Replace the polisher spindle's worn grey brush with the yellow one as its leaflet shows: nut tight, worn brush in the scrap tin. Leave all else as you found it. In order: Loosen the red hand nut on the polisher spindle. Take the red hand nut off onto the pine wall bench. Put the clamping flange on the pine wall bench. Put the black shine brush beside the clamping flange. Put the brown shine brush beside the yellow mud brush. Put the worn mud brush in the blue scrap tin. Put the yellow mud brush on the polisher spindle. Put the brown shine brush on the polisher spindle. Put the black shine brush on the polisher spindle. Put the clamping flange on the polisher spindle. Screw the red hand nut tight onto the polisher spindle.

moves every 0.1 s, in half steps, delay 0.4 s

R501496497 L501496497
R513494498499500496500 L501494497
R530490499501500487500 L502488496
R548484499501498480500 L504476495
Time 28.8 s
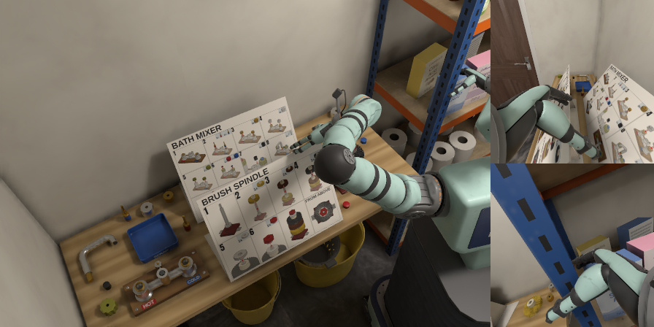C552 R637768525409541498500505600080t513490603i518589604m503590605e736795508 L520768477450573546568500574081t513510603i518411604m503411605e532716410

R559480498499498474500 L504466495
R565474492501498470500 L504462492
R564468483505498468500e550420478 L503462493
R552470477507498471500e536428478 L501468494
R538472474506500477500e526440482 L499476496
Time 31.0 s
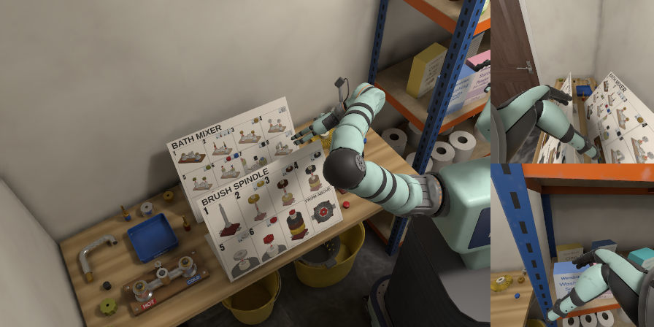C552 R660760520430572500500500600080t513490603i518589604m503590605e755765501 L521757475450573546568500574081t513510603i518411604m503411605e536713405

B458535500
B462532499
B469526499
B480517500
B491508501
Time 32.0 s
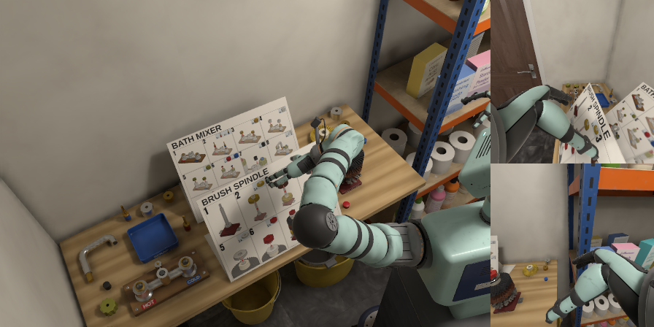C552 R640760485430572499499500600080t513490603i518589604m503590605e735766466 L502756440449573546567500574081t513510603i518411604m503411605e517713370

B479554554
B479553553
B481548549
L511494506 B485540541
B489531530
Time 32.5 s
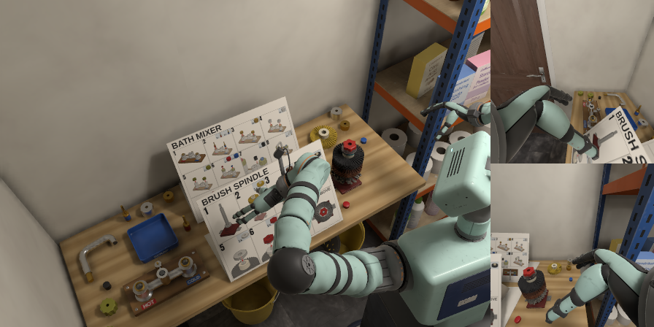C552 R600759470432572488483500599080t513490603i518589604m503590605e698765469 L472757403443573537554500584081t513510603i518411604m503411605e500714336

B493518518
hold
hold
hold
hold
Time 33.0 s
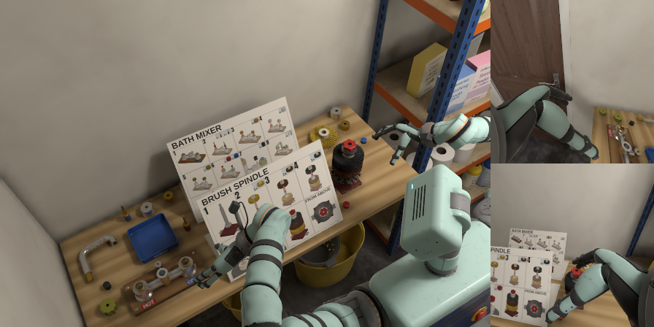C552 R572759454434572479470500595080t513490603i518589604m503590605e670766465 L453757369438573529542500591081t513510603i518411604m503411605e490713308

hold
hold
hold
hold
hold
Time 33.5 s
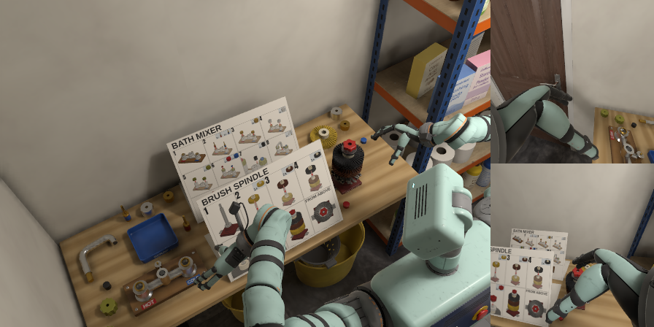C552 R573760455433571479470500595080t513490603i518589604m503590605e669765466 L455756371438573528542501591081t513510603i518411604m503411605e490713308

E493498
E471493
E440486
E408478
E389474
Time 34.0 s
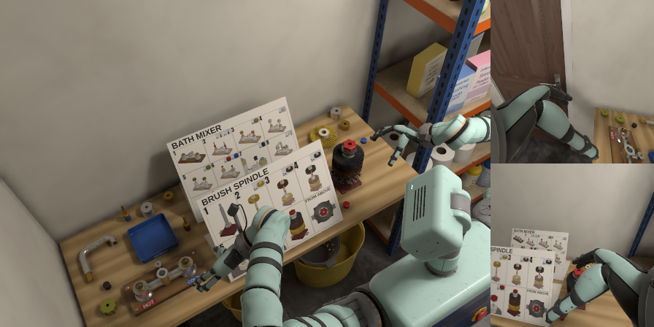C552 R573760455434572479470500595080t513490603i518589604m503590605e669765466 L454757370438573528542500591081t513510603i518411604m503411605e490713308

E386473
E402477
E434484
hold
hold
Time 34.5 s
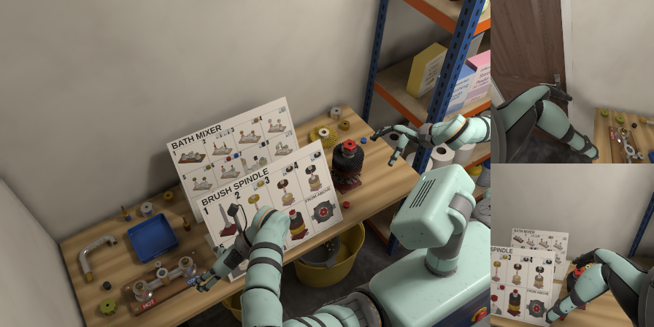C552 R573759455434572479470500595080t513490603i518589604m503590605e669765466 L454757370438573529542500591081t513510603i518411604m503411605e490713308

hold
hold
hold
hold
hold
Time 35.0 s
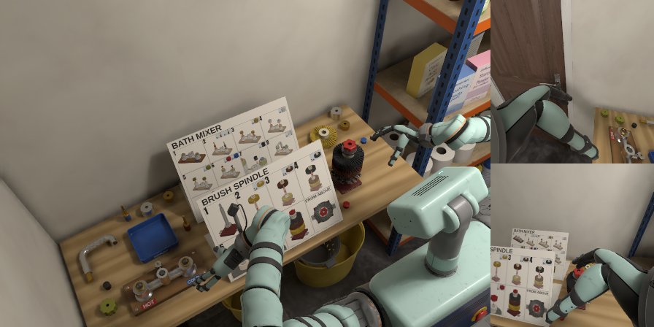C552 R573759455434572479470500595080t513490603i518589604m503590605e669765466 L454757370438573529542500591081t513510603i518411604m503411605e490713308

Rm500498500
Ri498500500m500483498
Ri496500500m500460486
Ri496500500m501451466
Ri497500500m502464461
Rm502484470
hold
Rm500499495
hold
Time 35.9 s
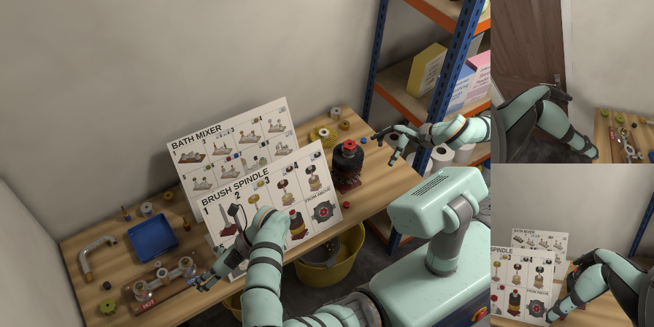C552 R573759455434572479470500595068t513490603i515589604m504553593e669765466 L454757370438573529542500591081t513510603i518411604m503411605e490713308

Lm500502500
Li498500500m500517498
Li496500500m500540486
Li495500500m501548466
Lm502536461
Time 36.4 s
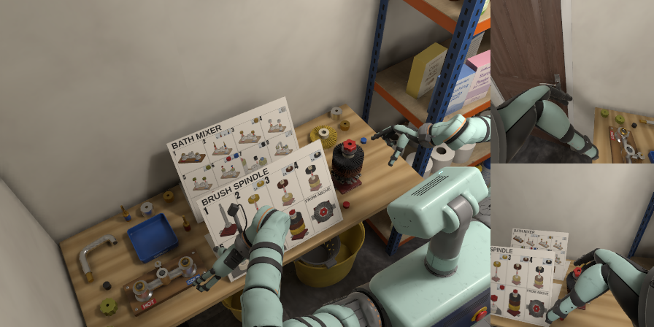C552 R573759455434572479470500595060t513489603i513589604m505536563e669765466 L454757370438573528542500591081t513510603i518411604m503411605e490713308

Lm502516470
hold
Lm500501495
Rt500501500i500499500 Lt500499500i500501500
R497500508503498495500t500506501i499494501 L486504496506498499500t500494501i500507501
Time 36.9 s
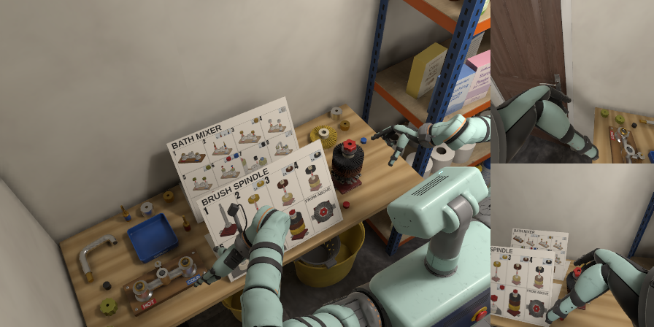C552 R573759455434572479470500595060t513489603i513589604m505536563e669765466 L454757370438573528542500591061t513510603i513412604m505462571e490713308

R491506525505496489500t500512501i500489501 L464514496513496499500t500491501i500511501
R484514542508494481500t500513501i500487501 L437526497520496499500t500492501i500503500
R479522553512490474500t500508501i500493501m500500499 L416536497526496500500t500494501
R476526554514490471500t500501500i500498500m500501500e459514518 L405540499529500507500t500495500i500500499
R479530553515490469500t500504500i500497500 L403536501530506513500
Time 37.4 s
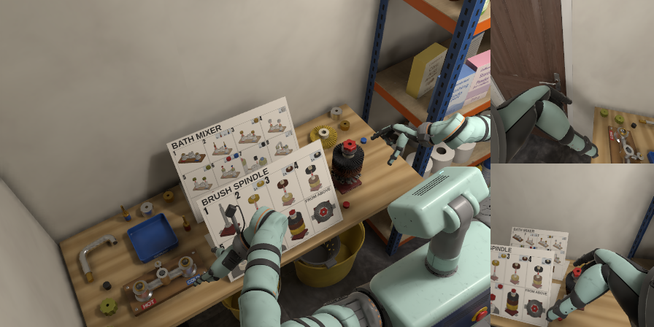C552 R572760456436574479469500595055t513493604i513585605m505536563e668765466 L452758370438573530541497591054t513507604i513419606m505464563e489714307

R484530549515490469500t500508500i500492500m500500499 L408528504528512516500t499500500i500499500
R486530546517490471500t500499500i499500500m500499500 L415522509526518519500t500494500i500506500m500500499
R486528546517490471500t500499500i500499500 L426514514524522521500t499500500i500499500m501500500
R486526546517490468500t500499500m500500501 L437508516522524522500t500492500i500508500m500500499
R489522543515490469500 L448500521519526522500t500502500i500499500
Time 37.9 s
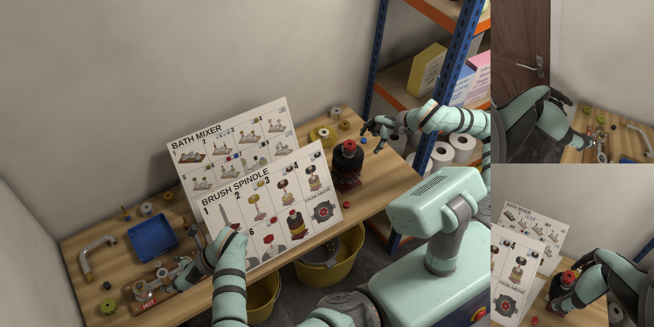C552 R567769472462591484458499591038t513505605i513573605m505537562e657767470 L425768372436558550544475586043t513498605i513422606m505464563e480729300

R490518541516490472500e457504507 L460496524516528523500m500500501
R494512534514492476500 L474492528513530520500t500503500m500500501
R496508524512494482500 L485486531513530520500
R500502514507498490500 L492484533511532519500
R502498504502500497500 L498482535509532518500
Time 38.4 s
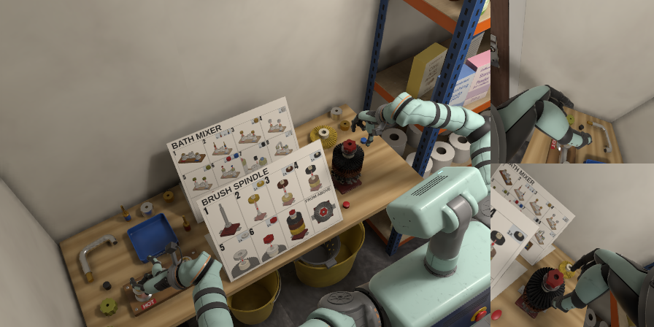C552 R564776484488599494450499586036t513505605i513572605m505536563e649767473 L409770377440537571565471570038t512495605i513426606m505464562e480731299

L509482537511534517500
R503498499 L515482539509534515500
L521482540507534514500
L526480544508536513500
L533480544507536512500
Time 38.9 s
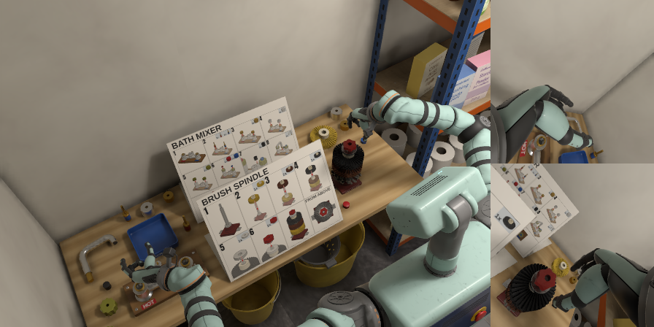C552 R563778489500600500447500585036t513506605i513572605m505537563e643767473 L406767388458520589586478545041t512497605i513424606m505464563e478733299

L539480543505536511500
L543478543503538509500
L548478544502538508500
L554478545501538506500
L558478546499538504500
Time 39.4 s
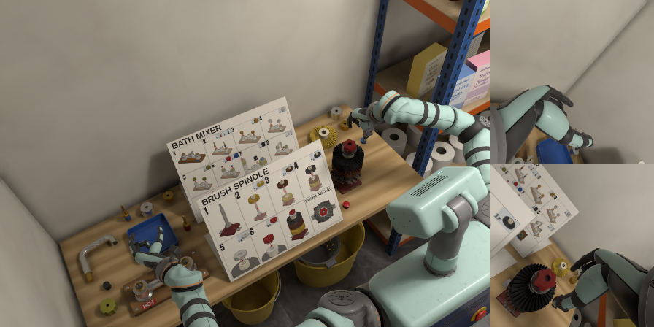C552 R563778489500600500447500585036t513506605i513572605m505537563e643767473 L413763400488510599598488514041t512497605i513424606m505464563e476736299

L556480539497532505500
L548484532496526502500
L544484527496524502500e486530507
L551484531493526503500e482532512
L567480540489530502500
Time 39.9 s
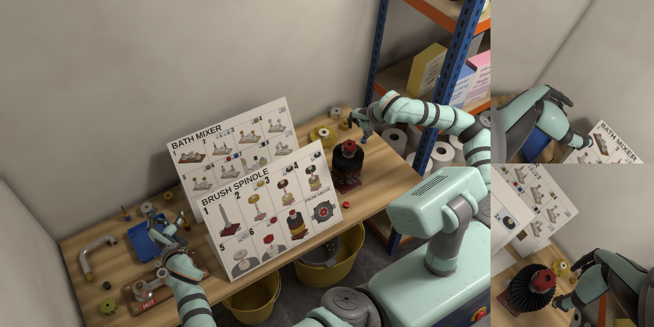C552 R563778489500600500447500585036t513506605i513572605m505537563e643767473 L428759413524511597597494477041t512497605i513424606m505464563e473741301

L578478545484532502500
L582478547479530503500
L586478547476528503500
L589480550472522506500
L590480552468514508500
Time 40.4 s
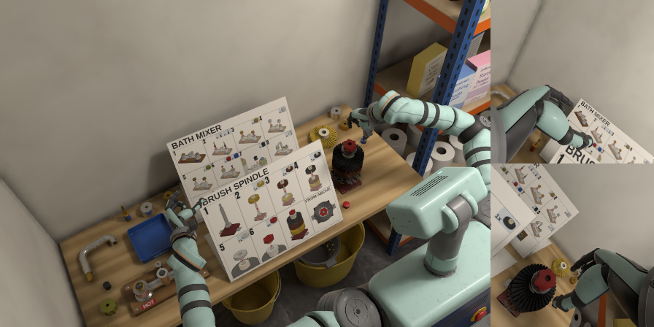C552 R563778489500600500447500585036t513506605i513572605m505537563e643767473 L442756422545518588589493456041t512497605i513424606m505464563e469746303

L593480555468508512500e493450572
L594480557469500518500e502438580
L594480557474492521500e510434586
L597486557480488523500e520432590
L598492555487486523500e530432592
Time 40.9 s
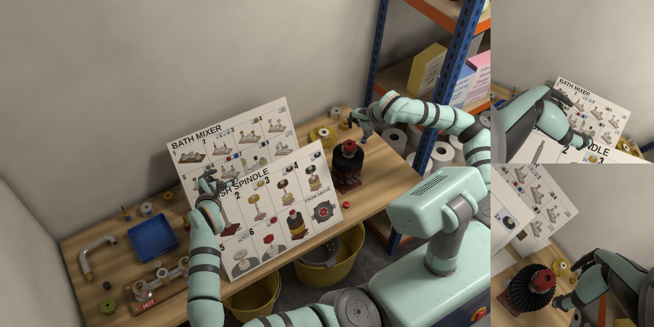C552 R563778489500600500447500585036t513506605i513572605m505537563e643767473 L466752436559541569580482442041t512497605i513424606m505464563e466738316

L598498551496488521500e539438590
L599502546501490520500
L588506537503492517500
L570508525505496511500
L546506514504500508500
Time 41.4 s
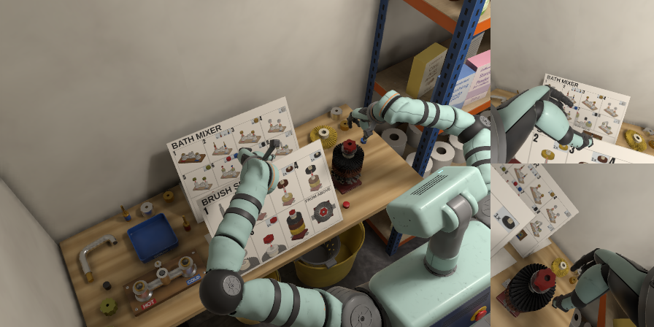C552 R563779489500600500447500585036t513506605i513572605m505537563e643767473 L493751453541566563588490453041t512497605i513424606m505464563e472717344

L521502504
hold
hold
hold
hold
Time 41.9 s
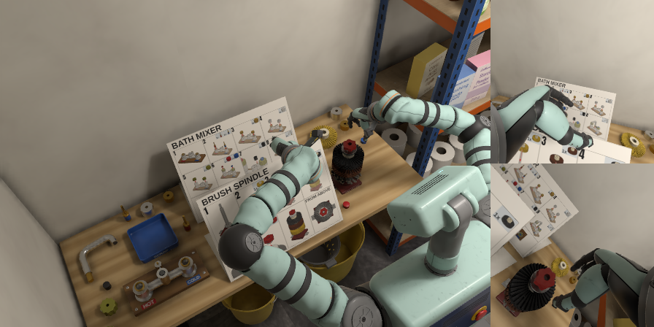C552 R563779490500600500447500585036t513506605i513572605m505537563e643767473 L509753460532568566590500456041t512497605i513424606m505464563e479710357

hold
R493508493
R483520489501502498500
R478530486501504498500
R477534485500506500500
R483532489
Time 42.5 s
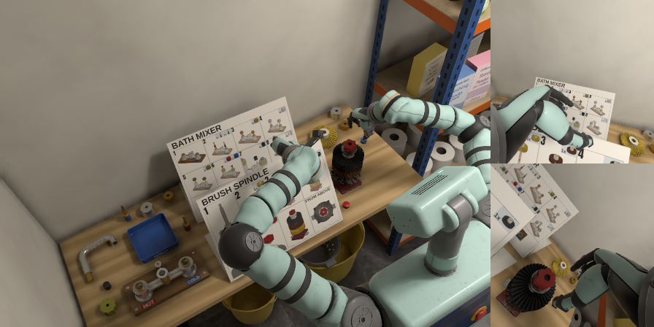C552 R562779489500600500447500585036t513506605i513572605m505537563e642767473 L509753460532568566590500456041t512497605i513424606m505464563e480710357

R493524496
R499514497
hold
R501498496
R499498497
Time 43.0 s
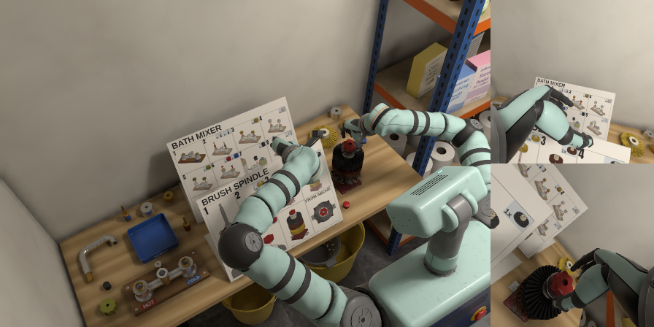C552 R557788487500600500449500586036t513506605i513572605m505537563e639771474 L509753460532568566590500456041t512497605i513424606m505464563e480710357

hold
hold
hold
R502496497t500503500i500495500
R502494497502500501500
R501496498t500503500
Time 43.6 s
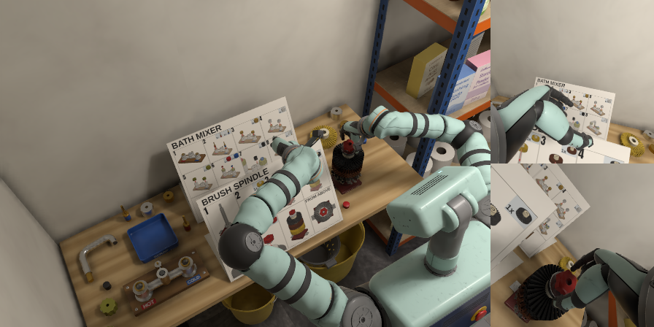C552 R557789487500600500449500586036t513506605i513572605m505537563e639772473 L509753460532568566590500456041t512497605i513424606m505464563e480710357

R501500498t500503500i500495500
R501502498t500503500i500495500
Rt500503500i500495500
Rt500504500i500495500e496510499
Rt500504500i500495500
Rt500504500i499500500
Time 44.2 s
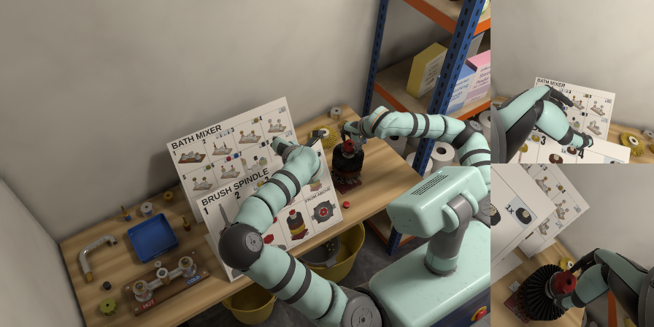C552 R557789487500600500449500586031t513508605i513567605m505537563e639772473 L509753460532568566590500456041t512497605i513424606m505464563e480710357

Rt500505500
Rt500505500
Rt499505500
Rt500507499i501491499m500500499
Rt501521494i503476493m500500497
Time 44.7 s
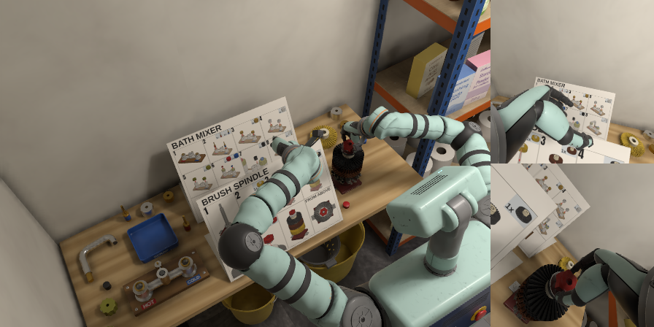C552 R557790487500600500449499586023t513514605i513563606m505537563e639773473 L509753460532568566590500456041t512497605i513424606m505464563e480710357

Rt503534486i505464485
Rt504538483i506462482m500500497
R501496496500492500500t504539483i506462482m500500497
R501496496500476500500
R501496496500458500500m500500497
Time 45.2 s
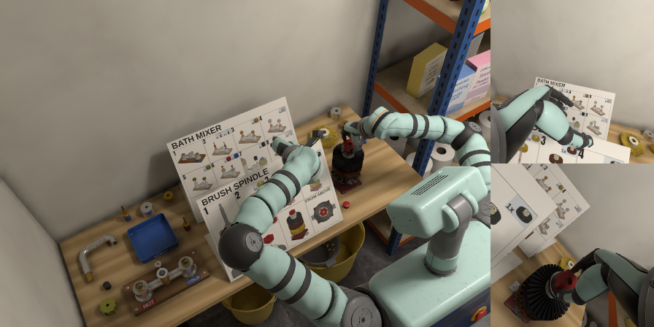C552 R557790487500600501449499586019t513517605i512561605m505537561e639773473 L509753460532568566590500456041t512497605i513424606m505464563e480710357

R501496496500440500500
R501496496500430500500e506544492
R499496497500428500500m500500498
R499496497500428500500
R501496496502426501500e482522495
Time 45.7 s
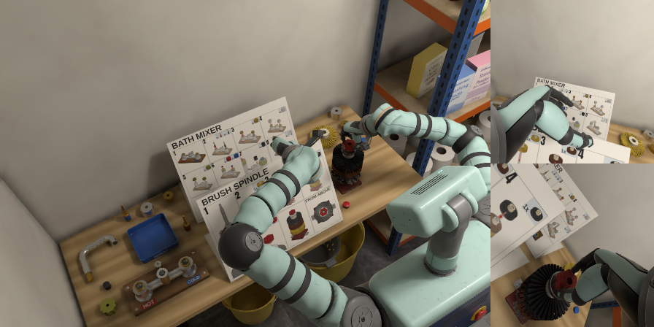C552 R557790487500600500431500572018t513518605i513561605m505537557e641777473 L509753460532568566590500456041t512497605i513424606m505464563e480710357

R499496497502442501500m500501498
R499496497500474500500
R501496496501494498500
hold
hold
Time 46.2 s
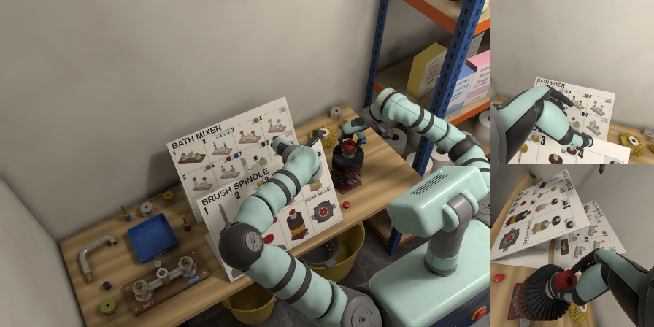C552 R558790487499600500400499509018t513518605i513561605m505537554e640786471 L509753460532568566590500456041t512497605i513424606m505464563e480710357

R498498496t502521494i503479494
R497498498500502500500t500501500i500500501
R494498498500508500500t500499500i500501500
R492498502500516500500t500499500i500502500
R491498513500526500500t500500499i500503499
R489498524501532498500t501501500i500504500
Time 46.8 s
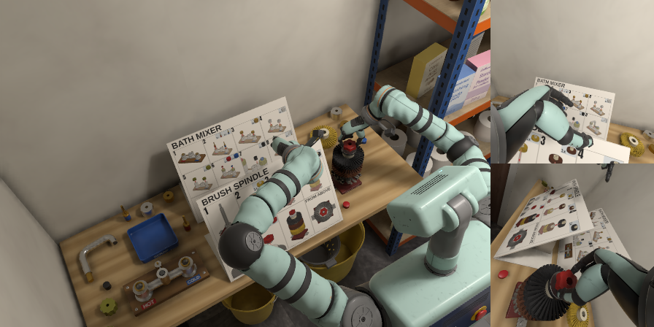C552 R557790487500600500400500506019t513517605i513561605m505538553e639786471 L509753460532568566590500456041t512497605i513424606m505464563e480710357

R479498532501536498500t499496499i500508500m500499503
R469498532502536501500t499496499i500510500m500499506
R460496521502536501500t499500499i500506500m500498506e461496501
R459496504502538501500t502504500m500500505
R467496485502538501500t506504501m500500504
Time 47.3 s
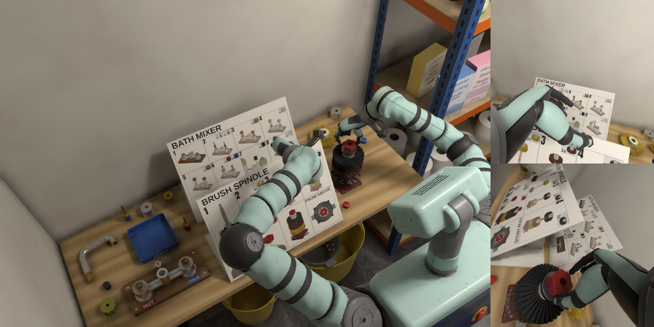C552 R555790491500600500404500527031t514507605i513565605m505538553e638784471 L509753460532568566590500456041t512497605i513424606m505464563e480710357

R480496468502538501500t510504501
R500496460502538501500t514499502
R523496462502538501500t514492501
R543498478502538501500t508487501
R553498497500538500500t503488500
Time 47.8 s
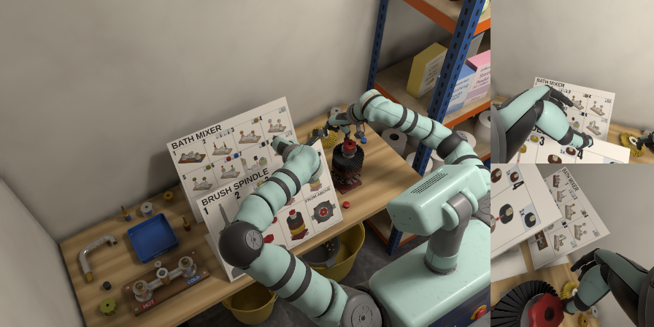C552 R547790494500600500418500557030t503512603i513572605m505536561e631781472 L509753461532568566590500456041t512497605i513424606m505464563e480710357

R550498519500536500500t498491500
R540498534500536500500t495496500
R522496539499536497500t494501500
R507496540499536497500t493506500e482488502
R490496537502536501500t494511500
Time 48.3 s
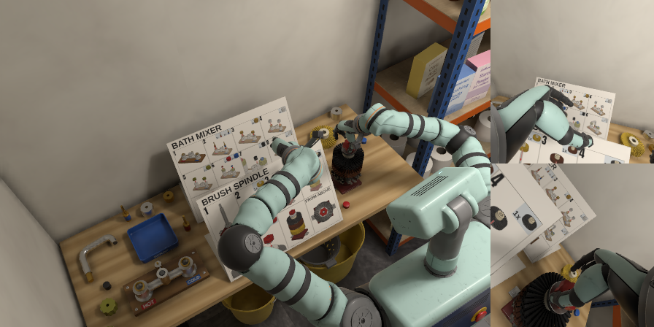C552 R556790490499600501445499584038t521503604i513572605m505536562e637775473 L509753460532568566590500456041t512497605i513424606m505464563e480710357

R473496526502536501500t499513500
R468496505500536500500t505512501
R468496483500534500500t509508501
R477496463503524499500
R489496452503514499500t510495501
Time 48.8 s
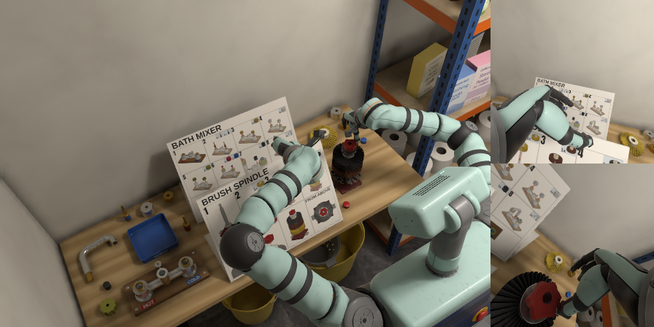C552 R558789499499600500473500596040t505501603i513572605m505536562e635772474 L510753460532568566590500456041t512497605i513424606m505464563e480710357

R508498455t506488501
R529498464t502484501
R539496480t497485501
R543496500t494488500
R537496520t493493500e531516501
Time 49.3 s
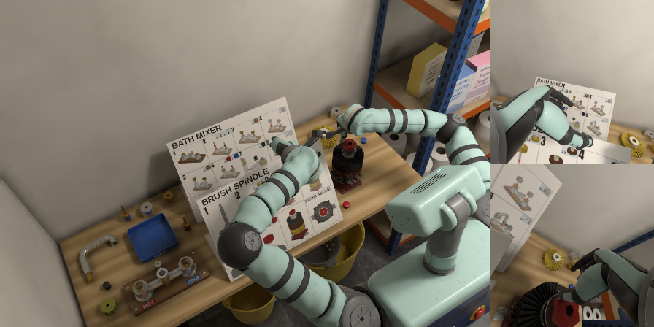C552 R552789494500600500495500600021t518520603i513572605m505536562e627764474 L508753460532568566590500456041t512497605i513424606m505464563e480710357

R525496531t492499500e516524501
R506498538t491505500
R489498538t493509500
R472498527t499511500
R461496512t504511501
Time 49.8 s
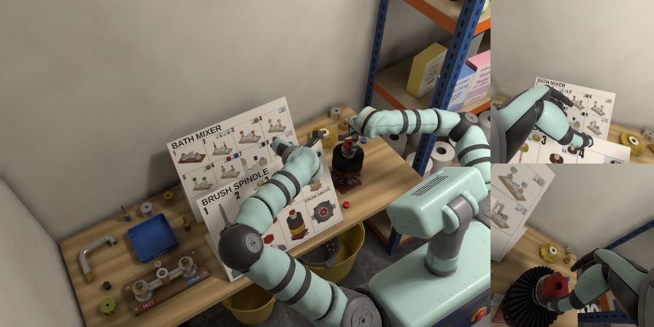C552 R561789493499600500495499600044t518497604i513572605m505536562e635763474 L509753459532568566590500456041t512497605i513424606m505464563e480710357

R458496491t509509501
R462496470t510504501
R478498457t510497501
R496498452t510490502
R516500458t506483502
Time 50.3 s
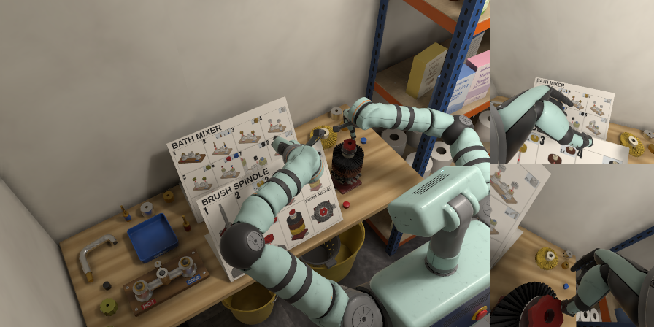C552 R557789500500600500494500600031t502510603i513572605m505536562e630767474 L510753461532568566590500456041t512497605i513424606m505464563e480711357

R533498469t500480502
R543496490t495484500e531506501
R544498510t494489499
R533498527t493495499
R516498537t492501500
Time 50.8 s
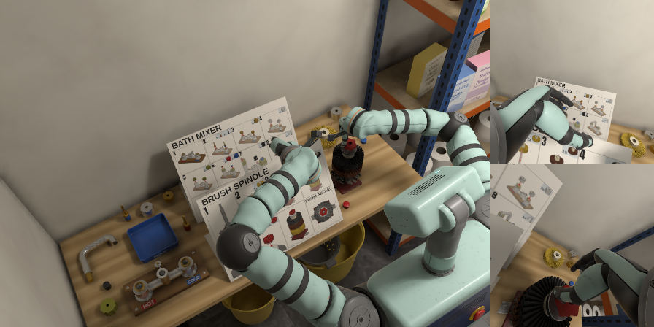C552 R555789490500600501495499600032t522510605i513572605m505536562e630762474 L508753459532567566590500456041t512497605i513424606m505464563e480711357

R496498538t493506500
R478496533t497509501
R465496517t502511501
R457496500t507510501
R460496481t511508501
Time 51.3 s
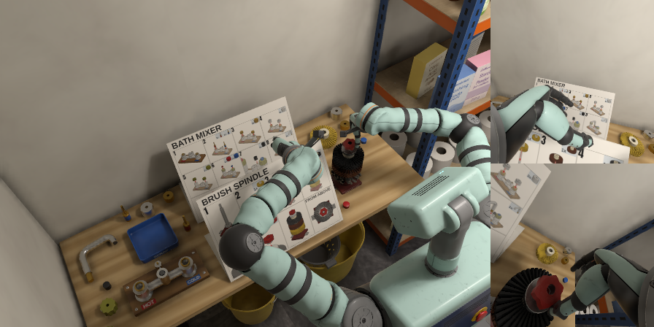C552 R562789497500600500494500600045t508496603i513572605m505536562e635766474 L509753460532568566590500456041t512497605i513424606m505464563e480710357

R468498462t512501501e471500497
R486498452t512494501
R505500453t511485502 L500496493
R527500463t505481502
R540496479t498482501
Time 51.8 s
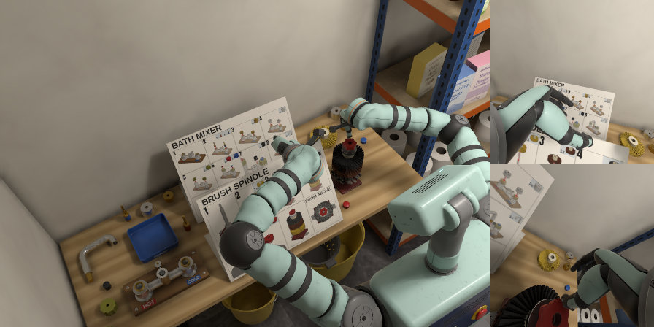C552 R554788499500600500494500600023t505519603i513572605m505536562e628765474 L509753461532568566590500456041t512497605i513424606m505464563e480710357

R542496502t496487500
R539498517t492493499
R534498510t491499500
R523498494t493504500
R490496475t493506500
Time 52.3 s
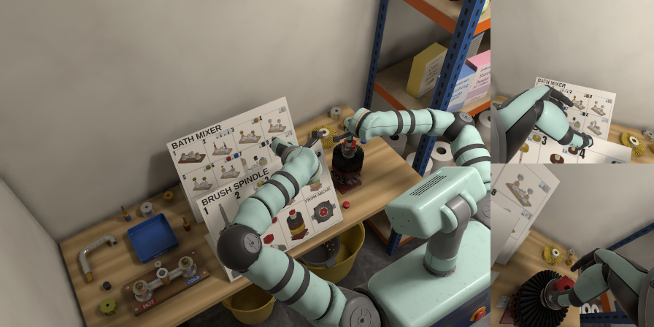C552 R558788490500600501495499600038t523504604i513572605m505536562e631763474 L509753459532567566590500456041t512497605i513424606m505464563e480710357

R462494463t497507500e457490500
R466494472t499506501e460496500
R483496486
hold
hold
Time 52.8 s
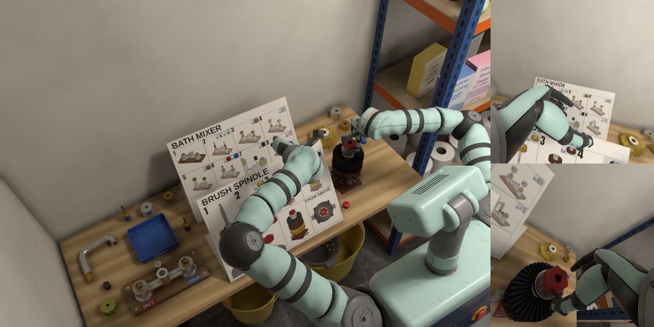C552 R561788489500600501494499600039t513502604i513572605m505536562e636762474 L509753460532568566590500456041t512497605i513424606m505464563e480710357

hold
hold
R501496498500482500500i500497500
R501496498500466500500t500502500i500495500
R502496497500474500500
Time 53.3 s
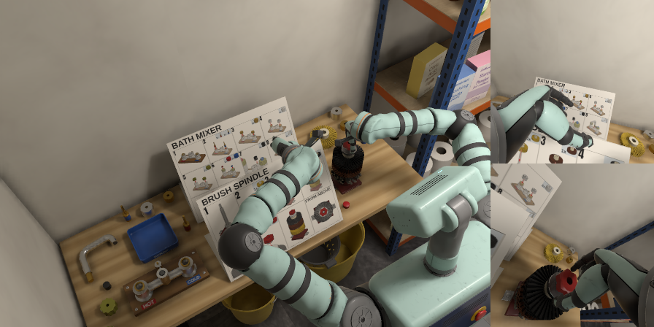C552 R557788487500600501494499600034t513507605i513572605m505536562e631761474 L509753460532568566590500456041t512497605i513424606m505464563e480710357

Rt500502500i500495500
R501496498499498502500t500503500i500495500
Ri500495500
Rt500504500i500495500
Rt500504500i500499500
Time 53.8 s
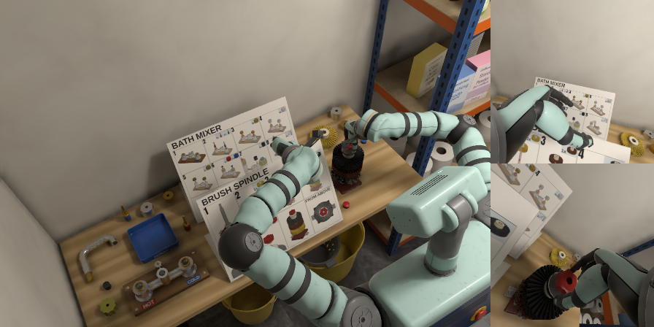C552 R558788487500600500478500597031t513508605i513567605m505536562e634766474 L509753460532568566590500456041t512497605i513424606m505464563e480710357

Rt500504500i500501500
Rt500505500i500501500
Rt500505500
R502498497500498500500t500505500
R502496497500484500500t500505500
